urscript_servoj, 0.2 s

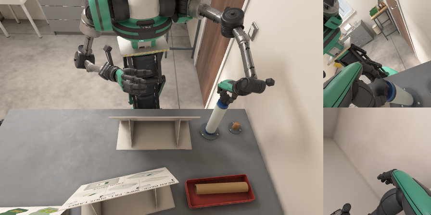R joints -3 26 -10 131 -123 11 -131, 449 -80 489, 36 93 11, 84 -38 39, 96, tips 15 -12 123, 21 106 124, 4 106 125, -13 107 122, -28 104 102. L joints 97 29 -112 49 118 -115 -161, 491 287 317, 0 0 -100, 100 1 0, 37, tips 16 -21 124, 25 -73 126, 7 -73 125, -10 -43 56, -22 -42 51. Torso joints 455. Base. Camera 954 -177 987, -57 19 -80, 26 96 4
servoj([-0.0532, 0.4580, -0.1672, 2.2801, -2.1478, 0.1978, -2.2795]) # right
rq_move(0) # right
set_thumb([0.015, -0.012, 0.123]) # right
set_index([0.021, 0.106, 0.124]) # right
set_middle([0.004, 0.106, 0.125]) # right
set_ring([-0.013, 0.107, 0.122]) # right
set_little([-0.028, 0.104, 0.102]) # right
servoj([1.6863, 0.5144, -1.9517, 0.8535, 2.0673, -2.0119, -2.8075]) # left
rq_move(156) # left
set_thumb([0.016, -0.021, 0.124]) # left
set_index([0.025, -0.073, 0.126]) # left
set_middle([0.007, -0.073, 0.125]) # left
set_ring([-0.010, -0.043, 0.056]) # left
set_little([-0.022, -0.042, 0.051]) # left
set_torso([0.455])
set_base([0.000, 0.000, 0.0000])

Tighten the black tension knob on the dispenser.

servoj([-0.0518, 0.4564, -0.1683, 2.2789, -2.1490, 0.1986, -2.2798]) # right
servoj([1.6845, 0.5022, -1.9506, 0.8271, 2.0714, -2.0241, -2.7993]) # left
rq_move(193) # left
set_thumb([0.017, -0.031, 0.122]) # left
set_index([0.024, -0.068, 0.125]) # left
set_middle([0.007, -0.068, 0.124]) # left
set_ring([-0.011, -0.043, 0.055]) # left
set_little([-0.021, -0.042, 0.051]) # left
set_base([0.000, 0.000, 0.0002])
